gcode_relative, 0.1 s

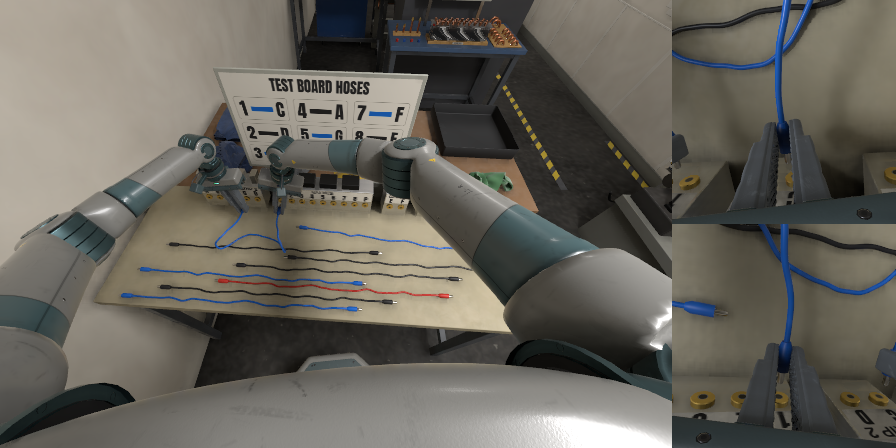R 669 146 68, 3 23 -97, 15 96 23, 12. L 685 274 67, -3 -16 -99, 15 97 -16, 12. Base. Head -5 56. Camera 130 -4 763, 55 -5 -83, -9 -100 0

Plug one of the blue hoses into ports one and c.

T1 G91 G1 X0.0 Y0.0 Z0.0 A0.0 B0.0 C0.0 S0.0
T2 G91 G1 X0.4 Y0.0 Z-0.1 A0.0 B0.0 C0.0 S0.0
